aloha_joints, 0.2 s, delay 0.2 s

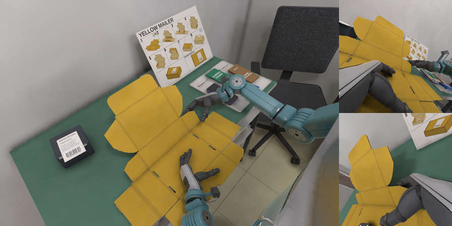R joints 27 19 -1 81 77 -75 31, 526 -162 856, -21 94 -26, 90 9 -42, 79, tips 15 0 125, 21 94 126, 4 94 126. L joints -6 9 -29 110 41 -24 34, 385 -47 821, 9 -94 -34, -100 -9 -2, 96, tips 15 12 123, 21 -106 124, 4 -106 126. Torso joints 282. Base. Camera 181 268 1471, 52 -45 -73, -70 -71 -6
[-0.104, 0.151, -0.506, 1.917, 0.718, -0.413, 0.602, 1.00, 0.015, 0.012, 0.123, 0.021, -0.106, 0.124, 0.004, -0.106, 0.126, 0.469, 0.338, -0.018, 1.406, 1.348, -1.305, 0.541, 0.83, 0.015, 0.000, 0.125, 0.021, 0.094, 0.126, 0.004, 0.094, 0.126, 0.282, 0.000, 0.000, 0.000]

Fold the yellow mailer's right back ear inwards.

[-0.110, 0.133, -0.487, 1.903, 0.695, -0.454, 0.621, 1.00, 0.015, 0.012, 0.123, 0.021, -0.106, 0.124, -0.010, -0.110, 0.124, 0.179, 0.368, 0.073, 1.811, 1.225, -1.156, 0.664, 0.83, 0.015, -0.001, 0.125, 0.021, 0.094, 0.126, 0.004, 0.095, 0.125, 0.281, 0.000, 0.000, 0.000]
